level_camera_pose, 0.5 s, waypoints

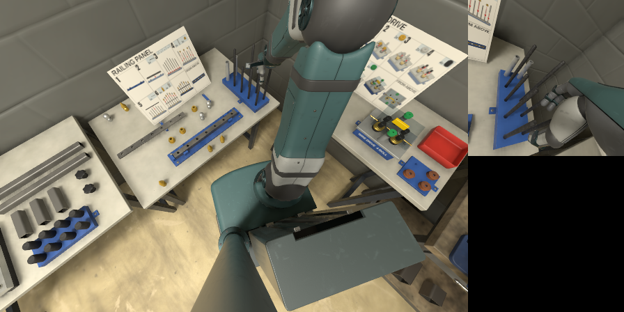R 119 584 610, 0 100 0, 1 0 100, 51, tips 15 14 125, 24 80 125, 6 81 125. Base. Camera 814, 0 93 36, 100 0 0
R530646403500600500501500600051t500500500i500500500m500500500 B500500500

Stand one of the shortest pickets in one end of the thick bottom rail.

R530647403500600500501500600045t500502500i500498500m500496500
